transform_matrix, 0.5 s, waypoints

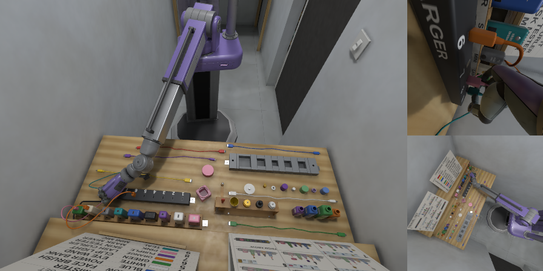R 722 -491 48, -22 -85 -47, 96 -28 5, 0, tips 15 35 104, 19 60 104, 7 33 70, -8 29 64, -17 31 57. Base. Camera 1033 -67 891, -55 3 -83, 9 100 -2
matrix: 0.175 0.959 -0.222 0.722 0.441 -0.278 -0.853 -0.491 -0.880 0.051 -0.472 0.048; gripper: 0.000; thumb: 0.015 0.035 0.104; index: 0.019 0.060 0.104; middle: 0.007 0.033 0.070; ring: -0.008 0.029 0.064; little: -0.017 0.031 0.057
base: 0.000 0.000 0.000

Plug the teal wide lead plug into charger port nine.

matrix: 0.172 0.959 -0.224 0.720 0.444 -0.278 -0.852 -0.492 -0.879 0.047 -0.474 0.039; thumb: 0.021 0.057 0.089; index: 0.023 0.039 0.087; ring: -0.009 0.029 0.063; little: -0.016 0.031 0.058
